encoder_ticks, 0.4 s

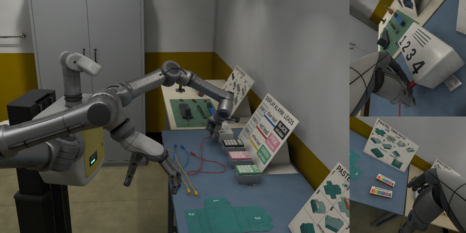R joints 70 120 -47 109 -70 71 -164, 442 -448 378, 0 0 -100, 100 0 0, 104, tips 9 -10 133, 25 112 135, 6 113 135, -11 113 131. L joints 88 74 -121 62 -90 83 -77, 547 638 30, -25 -7 -97, 26 -97 0, 0, tips 18 -42 122, 19 -62 123, 7 -49 67, -11 -47 60. Torso joints 678. Base. Camera 619 -1275 886, -13 92 -36, 99 15 1
2842,3417,1519,3285,1257,2859,177,104,9,-10,133,25,112,135,6,113,135,-11,113,131,3050,2892,677,2756,1021,2996,1174,0,18,-42,122,19,-62,123,7,-49,67,-11,-47,60,678,0,0,2048

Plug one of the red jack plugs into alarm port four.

2841,3415,1520,3284,1256,2860,178,104,9,-10,133,25,112,135,7,113,135,-11,113,131,3044,2878,681,2727,1027,2996,1158,0,21,-68,108,24,-39,108,7,-48,67,-11,-47,60,678,0,0,2048
